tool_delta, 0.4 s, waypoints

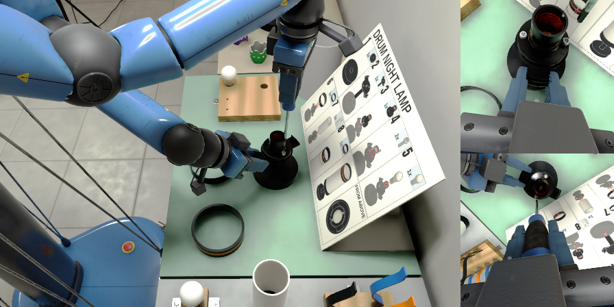R 88 471 518, -2 100 2, 38 -1 92, 29. L 28 673 513, 61 70 36, 50 1 -87, 28. Base. Camera 1554, -4 78 62, 100 5 0

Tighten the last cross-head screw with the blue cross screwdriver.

R499500501501500478491 L500500500500500500472 B500500500
